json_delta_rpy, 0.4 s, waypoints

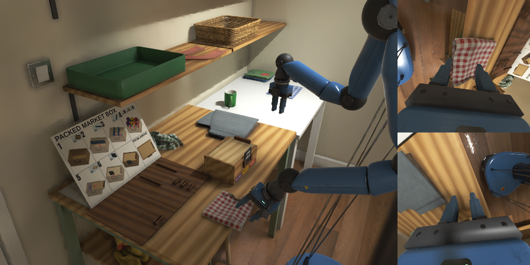R 438 -319 206, 0 0 -100, -96 28 0, 30. L 351 216 47, 57 0 -82, 82 0 57, 56. Base. Camera 69 1012 815, 45 -75 -48, -86 -52 0

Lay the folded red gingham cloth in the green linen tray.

{"right": {"position": {"x": 0.1, "y": 0.0, "z": -0.1}}, "left": {"position": {"x": -19.1, "y": 0.7, "z": -27.7}, "rotation": {"roll": -0.2, "pitch": -27.1, "yaw": 0.1}, "grip": 0.63}, "base": {"forward": -0.1, "left": -0.2, "turn_left": 0.0}}
